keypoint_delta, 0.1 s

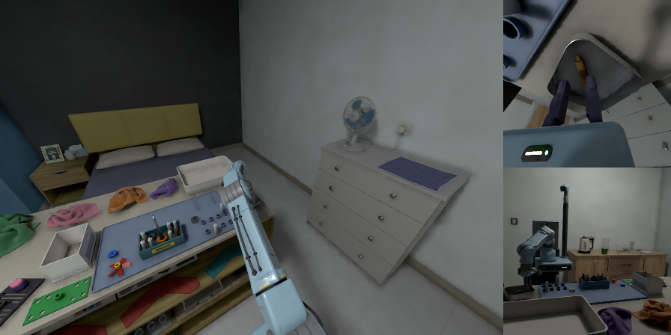R -74 663 789, 0 100 0, 0 0 100, 26. Base. Camera 729, 0 50 86, 100 0 0

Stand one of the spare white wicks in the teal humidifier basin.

R486475475503500500497500500
